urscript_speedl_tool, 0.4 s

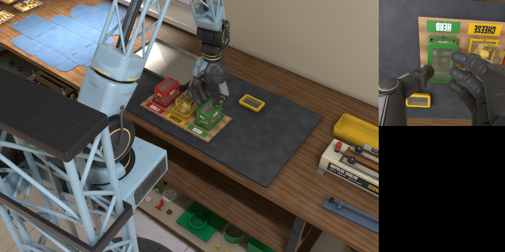R 70 997 1144, 0 100 0, -80 0 61, 26, tips 0 -26 176, 30 24 178, 0 24 178, -30 24 178. Base. Camera 1119, 0 70 71, 100 0 0

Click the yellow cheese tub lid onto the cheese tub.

speedl(in_tool([-0.104, -0.045, -0.024, 0.00, 0.00, 0.62]), a=5)
rq_move(159)
set_thumb([0.000, -0.034, 0.000])
set_index([0.000, 0.037, 0.000])
set_middle([0.000, 0.037, 0.000])
set_ring([0.000, 0.037, 0.000])
set_base([0.000, 0.000, 0.000])
